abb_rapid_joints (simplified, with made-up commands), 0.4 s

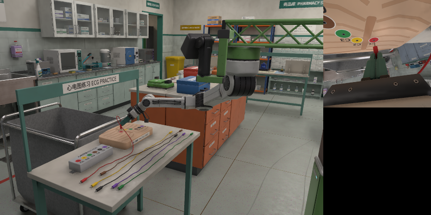R joints 59 63 -84 76 68 -41 -3, 1030 -217 104, 70 26 -67, -30 95 6, 5. Torso joints 446. Base. Camera 245 1114 625, 35 -90 -26, -93 -37 1
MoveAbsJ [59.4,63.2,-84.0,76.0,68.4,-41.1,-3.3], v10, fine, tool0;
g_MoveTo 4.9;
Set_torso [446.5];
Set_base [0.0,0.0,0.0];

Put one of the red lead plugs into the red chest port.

MoveAbsJ [59.1,63.1,-84.4,75.8,67.0,-41.0,-2.8], v20, fine, tool0;
g_MoveTo 0.0;
Set_base [0.0,-0.1,0.0];
